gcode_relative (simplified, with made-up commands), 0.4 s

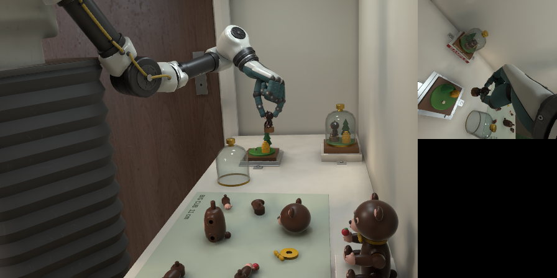R 494 -320 144, -31 -15 -94, 42 -91 1, 8, tips 15 31 124, 16 64 125, 6 45 63, -10 42 56, -22 41 51. Base. Camera -344 -1028 371, 64 73 -25, 73 -67 -9

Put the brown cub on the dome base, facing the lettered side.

G91 G1 X8.8 Y47.6 Z-18.2 A0.0 B0.0 C-22.4 S0.0
